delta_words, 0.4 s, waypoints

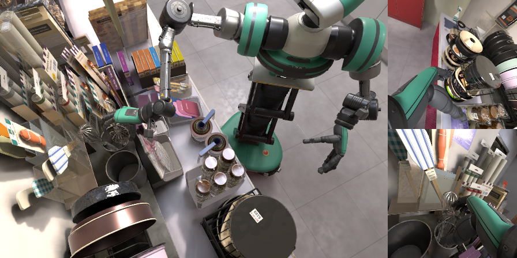R -277 809 366, -45 87 -22, -88 -39 25, 83, tips 15 -2 124, 21 96 125, 4 96 125, -12 97 122, -27 94 107. L 423 811 279, -84 47 -27, -46 -35 82, 96, tips 15 12 123, 21 -106 124, 4 -106 125, -13 -107 122, -28 -104 102. Camera 2006, 0 90 43, 100 0 0

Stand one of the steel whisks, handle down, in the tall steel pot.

R left 4 down 7 near 1 tipaway 0 close 6t500504500i500495500m500496500r500497500l500495502 L right 0
